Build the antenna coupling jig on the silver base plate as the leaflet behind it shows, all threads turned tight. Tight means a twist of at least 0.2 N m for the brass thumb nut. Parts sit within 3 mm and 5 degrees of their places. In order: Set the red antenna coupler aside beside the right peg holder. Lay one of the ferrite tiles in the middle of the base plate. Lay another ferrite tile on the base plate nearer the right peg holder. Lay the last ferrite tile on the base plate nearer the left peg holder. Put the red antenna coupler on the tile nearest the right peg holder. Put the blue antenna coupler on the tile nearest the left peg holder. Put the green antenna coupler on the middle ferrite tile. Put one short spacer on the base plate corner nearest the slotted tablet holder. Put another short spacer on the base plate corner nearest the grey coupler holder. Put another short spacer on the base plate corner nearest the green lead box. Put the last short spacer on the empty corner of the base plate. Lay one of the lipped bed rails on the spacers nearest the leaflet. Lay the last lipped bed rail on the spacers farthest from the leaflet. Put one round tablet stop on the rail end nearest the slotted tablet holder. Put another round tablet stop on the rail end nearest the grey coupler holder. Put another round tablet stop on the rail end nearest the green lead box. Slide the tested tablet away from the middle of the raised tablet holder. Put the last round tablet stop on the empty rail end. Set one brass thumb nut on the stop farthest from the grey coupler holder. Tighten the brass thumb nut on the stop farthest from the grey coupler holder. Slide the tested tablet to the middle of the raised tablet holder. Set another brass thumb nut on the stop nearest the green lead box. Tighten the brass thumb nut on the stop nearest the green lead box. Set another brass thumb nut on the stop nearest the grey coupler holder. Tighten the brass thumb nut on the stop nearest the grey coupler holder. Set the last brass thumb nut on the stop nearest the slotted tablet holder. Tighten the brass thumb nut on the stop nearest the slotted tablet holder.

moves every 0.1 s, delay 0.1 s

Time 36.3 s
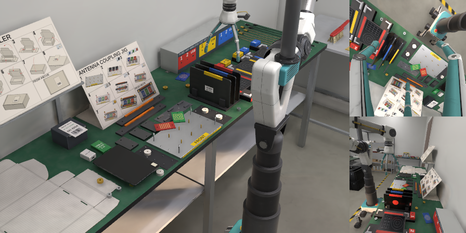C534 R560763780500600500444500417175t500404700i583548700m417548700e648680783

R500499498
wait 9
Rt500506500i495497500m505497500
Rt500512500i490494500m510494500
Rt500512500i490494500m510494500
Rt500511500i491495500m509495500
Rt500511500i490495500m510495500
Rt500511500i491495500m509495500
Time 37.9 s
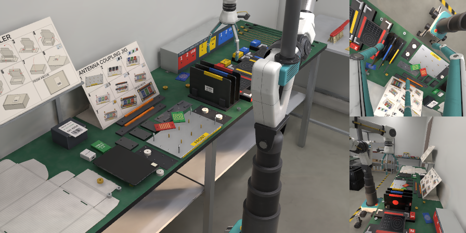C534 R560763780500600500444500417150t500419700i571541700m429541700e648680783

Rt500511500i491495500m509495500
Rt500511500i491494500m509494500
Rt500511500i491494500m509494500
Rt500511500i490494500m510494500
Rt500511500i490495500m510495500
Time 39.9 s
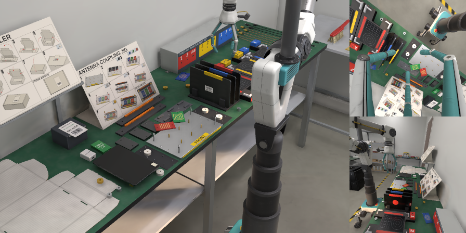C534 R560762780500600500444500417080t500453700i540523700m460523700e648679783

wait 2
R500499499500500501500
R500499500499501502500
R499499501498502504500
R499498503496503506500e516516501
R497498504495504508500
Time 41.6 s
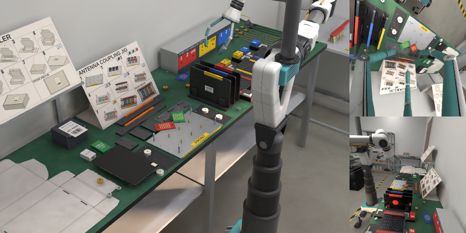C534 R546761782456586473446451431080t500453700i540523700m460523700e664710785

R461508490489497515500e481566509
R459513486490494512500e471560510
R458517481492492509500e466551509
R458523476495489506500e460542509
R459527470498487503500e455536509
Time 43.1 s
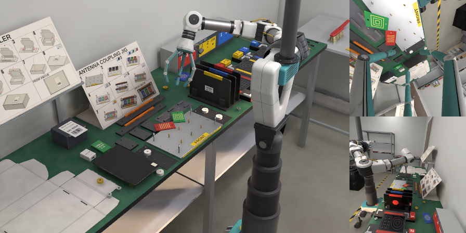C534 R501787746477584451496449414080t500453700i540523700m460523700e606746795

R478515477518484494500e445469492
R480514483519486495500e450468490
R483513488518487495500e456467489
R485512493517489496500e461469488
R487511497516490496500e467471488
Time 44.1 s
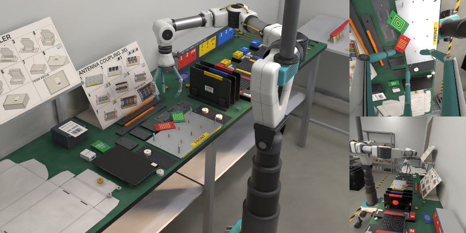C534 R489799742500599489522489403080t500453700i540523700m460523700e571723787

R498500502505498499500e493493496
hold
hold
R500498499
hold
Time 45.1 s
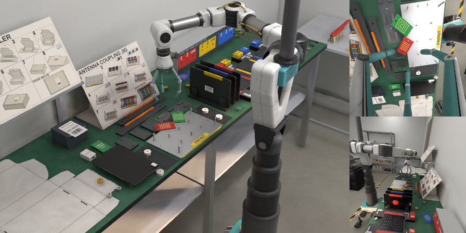C534 R488801744502600494524494403085t500451700i542524700m458524700e568720785

R501522498501500501500
R500519499
R500511499
hold
hold
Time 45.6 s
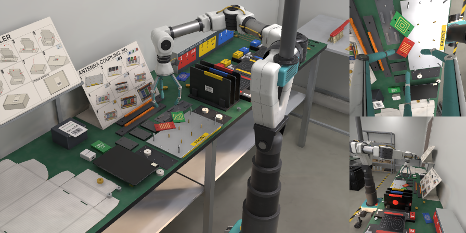C534 R488809744501600495524495403085t500451700i543524700m457524700e567724785

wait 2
R500501498
R500508498e501516501
R500518498e501531501
R501528499500500499500e501543502
R501531500e501546502
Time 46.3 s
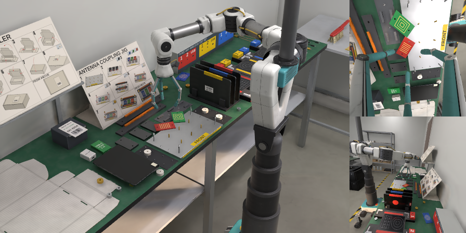C534 R488812744501600495524495403085t500451700i543524700m457524700e567728785

R500532499e501546502
R500527499e501541503
R500525498e501540503
R501521499e501538504
R501515498e501534503
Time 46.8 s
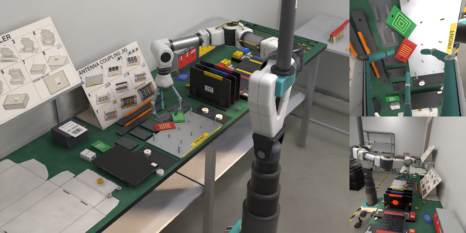C534 R488825744502600495524494403085t500451700i543524700m457524700e567749786

R500506499e500522502
hold
hold
hold
hold
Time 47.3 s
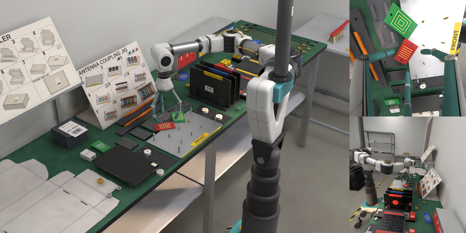C534 R488828744502600495524495403085t500451700i543524700m457524700e567754786

R500507497
R500515496500501500500
R501523495
R500527496
R500526496500501501500
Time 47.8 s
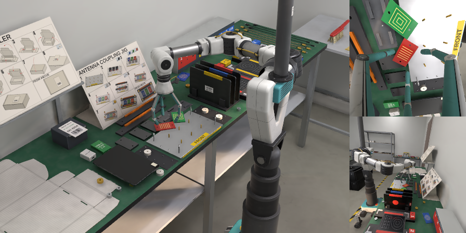C534 R488833743502600495523494403085t500451700i543524700m457524700e567756786

R500523497
R501518497
R501513498
R501508498500500500500
hold
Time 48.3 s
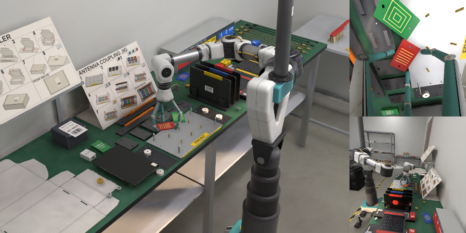C534 R488842742501600495523494403085t500451700i543524700m457524700e567761785

hold
Rt500503500i497499500m503499500
Rt500508500i493496500m507496500
R500499499t500512499i489495500m510494500
Rt500506500i489494500m510494500
Rt500499500i490494500m510494500
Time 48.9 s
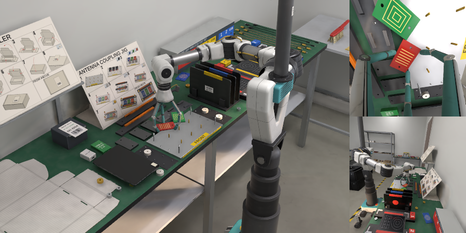C534 R488842742501600494523494403076t500456700i538523699m462523700e567761785

Ri490493500m510493500
Ri490493500m510492500
Rt500500499i490493499m511492499
Rt500503499i498497499m503497499
Rt500508499i495496498m506495498
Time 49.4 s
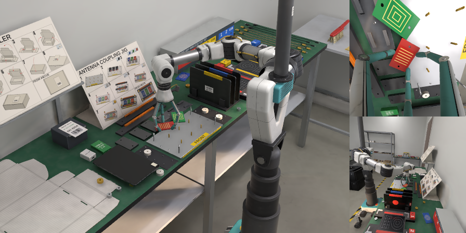C534 R488842742501600494523494403063t500451700i527517700m472518700e567761785

hold
Rt500509499m506495498
Ri496496499
hold
Ri496495499m503494499
hold
R500498499
hold
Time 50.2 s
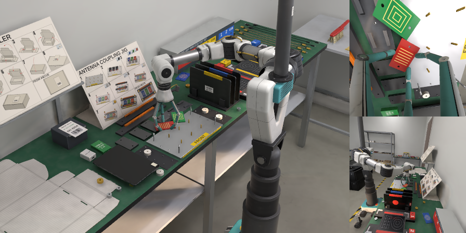C534 R488842742501600494523494403059t500453699i525517699m475518699e567761785

hold
R500497498
R501496498
R501495498i498494499m502494499
R501494499
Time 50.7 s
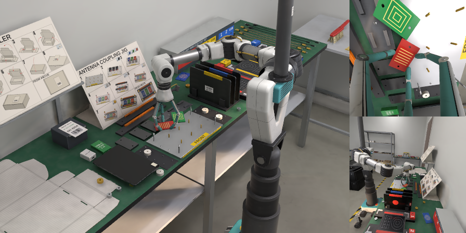C534 R488841742501600494523494403058t500453699i523517699m475518699e567761785

R500492499
R500490499
R500487499
R500486499i499493499m501494500
R500488499
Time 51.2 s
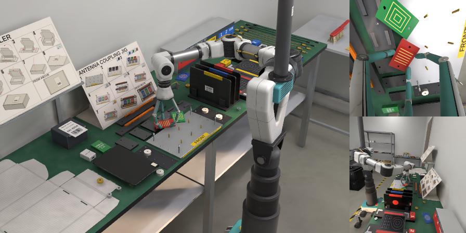C534 R488838742501600494523494403058t500452699i524517699m475518699e567760785

hold
hold
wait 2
R501494499i499493499m499495499
R502489501
R504485507500501500500
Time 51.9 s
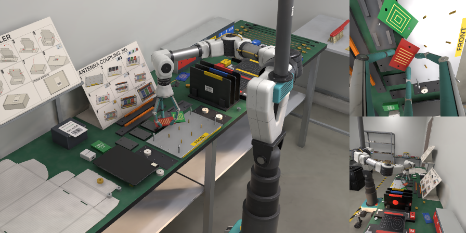C534 R488836742501600494523494403058t500452699i524517699m476517699e567758786

R506484514500504500500
R510485524500509500500
R513487533500516501500
R517490543500522501500
R520492551500526501500
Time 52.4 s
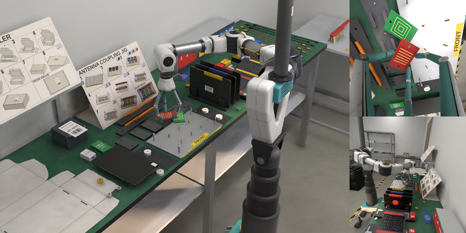C534 R491830749500600494515494401058t500452699i524517699m475517699e572756789

R523495557499529501500
R524497559499530501500
R524500558499529501500
R522501554499528501500
R520504548499525501500m498494500
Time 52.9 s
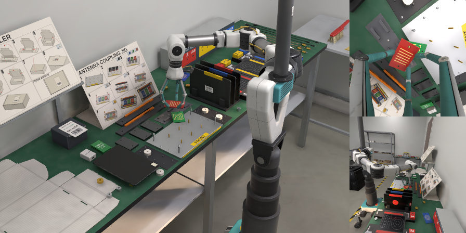C534 R500828772496600493476493403058t500452699i524517699m475517699e589755796

R517505543499523501500
R515508536500520501500
R512510530500517501500
R509512521500513501500t500508500i494493499m506499499
R506512514499510501500t500506500i493498499m508499499e509502501
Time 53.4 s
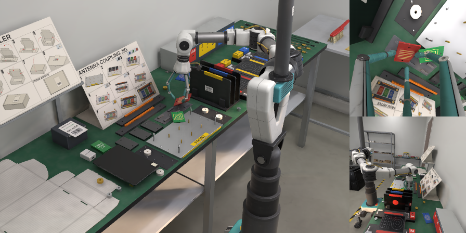C534 R507832791492600494445491417050t500460699i524511698m473512699e602756798

R503511507499507501500t500505500i494499500m508498499
R502508503500505500500t500502501i500502502m501500502
R501503500t500506501m499501502
Rt500511500m499501501
R500499498500500500500t500501500i499499500m502499500
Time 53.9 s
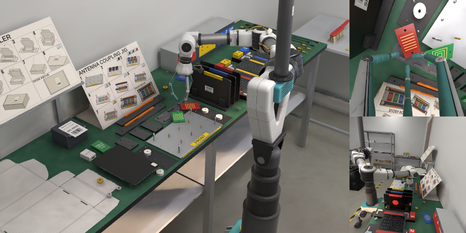C534 R508836794491599494438490422040t500466700i519511699m480512700e603756798

Rt500503499i493496498m508496498
Rt500503500i501501500m500501500
Rt500503500i506504500m494503500
Rt500494501i512507501m488507501
Rt500488500i513508500m486508500
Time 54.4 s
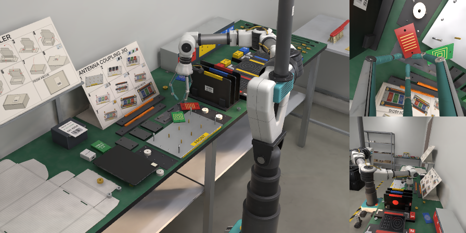C534 R508836794491599494438489422037t500474699i522512699m479512699e603756798

Rt500484500i514508500m485508500
Rt500484500i515509500m485509500
Rt500489500m490506500
hold
hold
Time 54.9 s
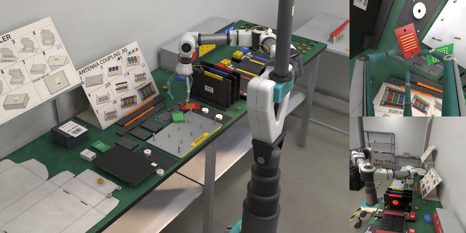C534 R508836794491599494438489422084t500451699i542524699m458524699e603756798

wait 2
R499491496
R496484494t500498500i502501500m498501500
R493481490501496500500
R491483487501490500500
R488487483502480501500
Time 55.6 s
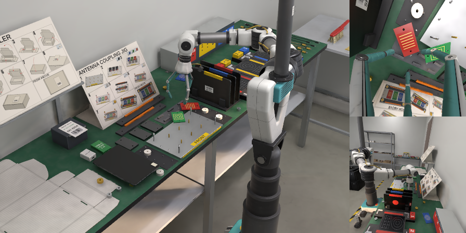C534 R507833793491599494438490422088t500449699i544525699m456525699e602755798

R485490479503471501500
R480491474504460502500
R477492470505453502500
R474493467505449502500
R474495466505447501500
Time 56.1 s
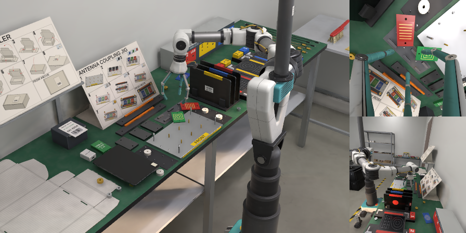C534 R500829785492600494476493403089t500449699i544526699m456526699e595754797

R474496465505447501500
R474497465505446501500
R474497466504446501500
R473498466504446501500e467495487
R473499466504446501500e466496485
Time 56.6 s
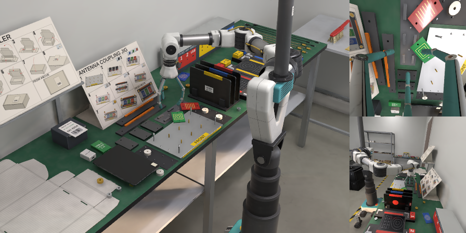C534 R488827770495600496556500417089t500449699i544526699m456526699e577754792

R473499466504446501500
R474498466503446501500
R474499466503446500500
R474499465503446500500
R474500465503446500500
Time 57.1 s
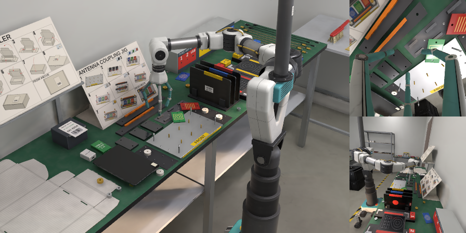C534 R477827757497600497598502479089t500449699i544526699m456526699e563752784

R474500465502446500500
R474500466502447500500
R475501468502449500500
R477501470502453500500
R482502476501462500500
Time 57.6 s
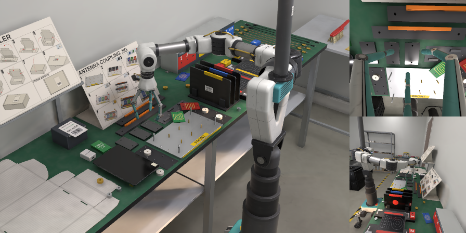C534 R467828745499600499589502545089t500449699i544526699m456526699e552752776

R486502481501470500500
R491503487500480500500
R494503491500487500500
R497503494500493500500
R499502496
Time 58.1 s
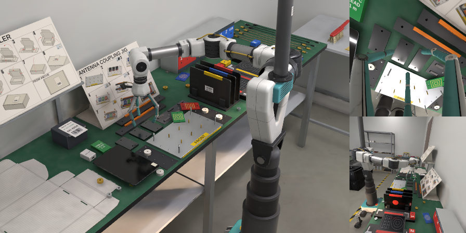C534 R461830737500600499562501578089t500449699i544526699m456526699e545752769

hold
R500500499
hold
hold
hold
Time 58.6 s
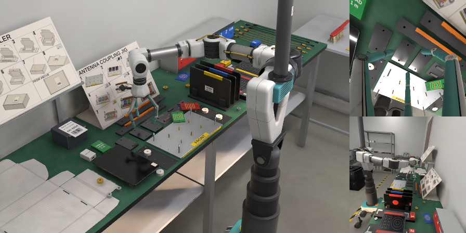C534 R461830737500600499561501579089t500449699i544526699m456526699e545752769

hold
R501506496
R501514494501501500500
R501522492
R501526493
R501526495500501500500
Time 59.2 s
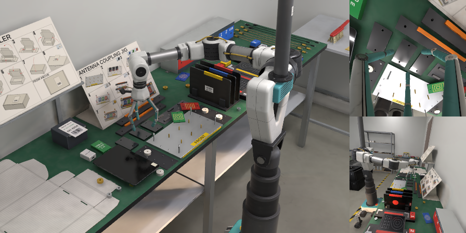C534 R461836735500600500562500579089t500449699i544526699m456526699e544755768

R501524497
R501518498
R501514499
R500507499
hold
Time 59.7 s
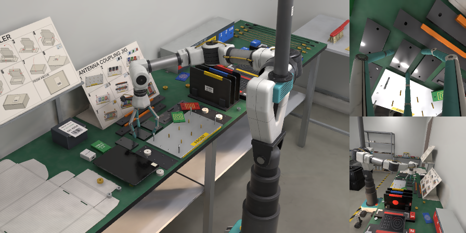C534 R461844735500600500562500578089t500449699i544526699m456526699e544759767

hold
Rt500503500i498498500m502498500
Rt500508500i493496500m507496500
Rt500512500i490494500m510494500
Rt500512500i490494500m510494500
Rt500502500i498498500m502498500
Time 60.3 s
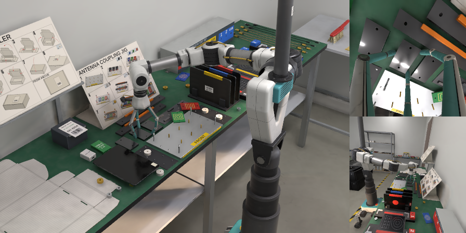C534 R461844735500600500562500578077t500455700i538523699m461523700e544759767

Rt500507499i494495499m506494499
Rt500512498i489491498m511490498
Rt500514497i487490497m513490497
Rt500514498i490490498
Rt500513498i493490498m508490498
Ri494489498m506489498
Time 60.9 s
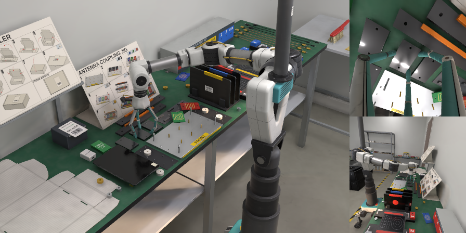C534 R461845735500600500562500578068t500455699i532521699m468521699e544759767

hold
Ri495488498m505488498
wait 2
R501491498i496489499m504489499
R502482499
R509470502
R519463507
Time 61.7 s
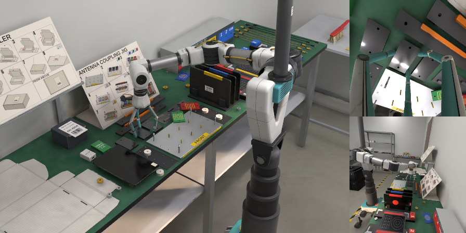C534 R461842735500600500562500578069t500454699i533520699m467520699e544759767

R539466514i497489498m503489498
R557474519
R573485519
R580492513
R579497501
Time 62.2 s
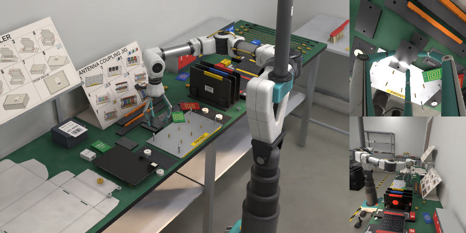C534 R480831741499600500562501578069t500454699i533519699m467519699e558753780

R573498490
R562500484
R550501483
R537502486
R527503489
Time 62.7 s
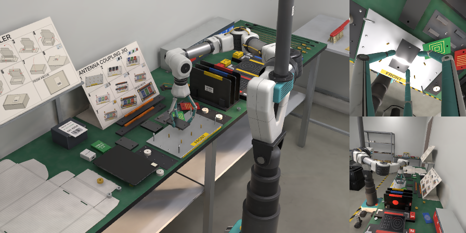C534 R509832737499600500562501578069t500454699i533519699m467519699e578753792

R518503492
R511504494
R506503496
R503503498500500499500
hold
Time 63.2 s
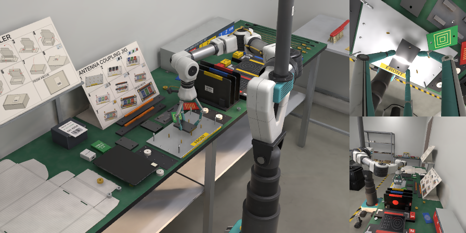C534 R514834735500600500562500578069t500454699i533519699m467519699e581754793

R500500499
hold
hold
R500499499
R500501499
R500504500499500501500
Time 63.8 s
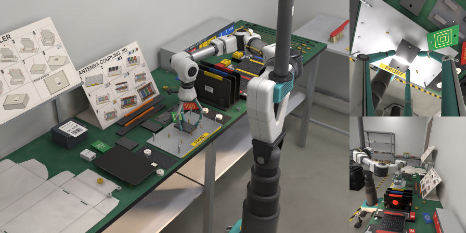C534 R514834736501600500562500578069t500454699i533519699m467519699e581755793

R500505500
R501505500
R501504499e502499501
R501504499
R500504498
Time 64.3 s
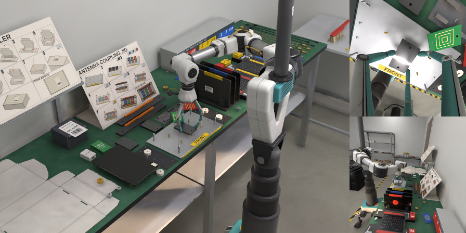C534 R514837736500600499562501578069t500454699i533519699m467519699e581756793

R500504499
R500504499
R500504499
R500504499
R500505499
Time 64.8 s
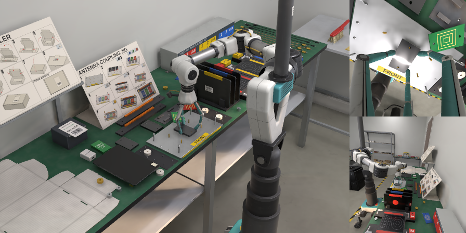C534 R514839736500600499562501578069t500454699i533519699m467519699e581756793

R500505498
R500505498
Ri489494498m511494498
R501501499
hold
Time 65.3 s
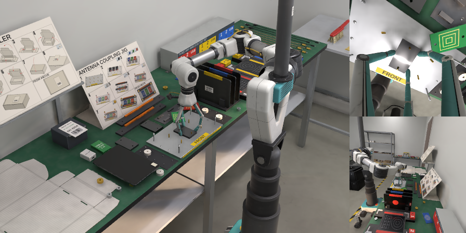C534 R513842736500600499562501578067t500454699i531520698m469520698e581758792

hold
R501500499t500512499i495493499m505493499
Rt500505500i498497500m502497500
Rt500499500i501500500m499500500
Rt500499500i501501500m499501500
Rt500499500i502501500m498501500
Rt500499500i503501500m497501500
Rt500496500i506503500m495502500
Rt500493500i514505501m490504501
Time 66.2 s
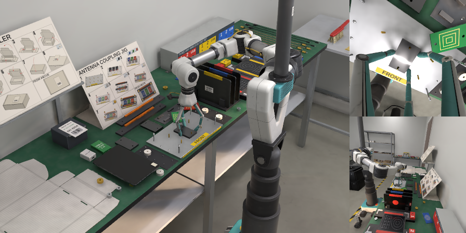C534 R514842736500600499562501578072t500450699i531522698m468522698e581758793

Rt500496500i515505501m489504501
Rt500501500i514504501m489503501
Rt500504500i509503501m491501501
R499492499t500504500i506501501
R498483500t500501500m495501500
